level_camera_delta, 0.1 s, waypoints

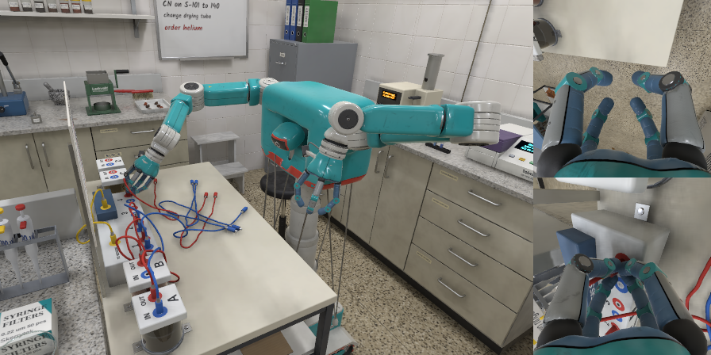R -433 562 1015, -54 77 -34, 84 47 -27, 3, tips 0 -11 119, 2 0 121, 0 6 121, -16 0 121. L 121 404 684, -26 95 -16, 25 22 94, 34, tips 0 24 123, 23 0 123, 0 -24 123, -23 0 123. Base. Camera 649, 2 44 90, 100 -4 0

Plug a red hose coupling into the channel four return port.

R500517500501500499497t500528475i462500449m500459448r542500456 L499500499500500500499t500500500i500500500m500500500r500500500 B501500500
